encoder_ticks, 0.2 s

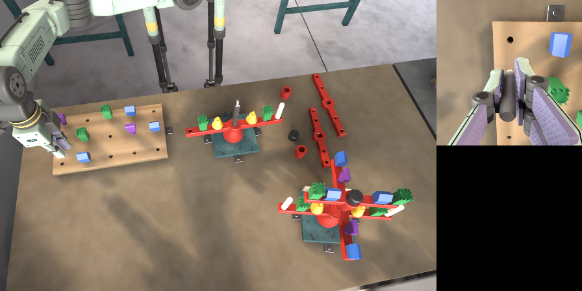R joints 65 103 -79 60 96 -106 -96, 748 -356 100, 1 0 -100, -100 -6 -1, 11. Torso joints 583. Camera 1126 -23 776, -45 8 -89, 13 99 2
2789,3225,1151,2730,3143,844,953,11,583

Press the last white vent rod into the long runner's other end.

2800,3257,1158,2834,3204,838,1059,0,584
